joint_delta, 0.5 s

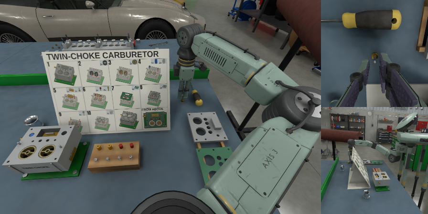R joints 45 104 -80 94 105 -99 -55, 747 30 912, 0 0 -100, -96 -28 0, 18. Torso joints 585. Base. Head 13 45. Camera 236 18 1317, 69 15 -70, 22 -98 0

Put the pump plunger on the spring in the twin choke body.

R500494496504494504501482 B500500500
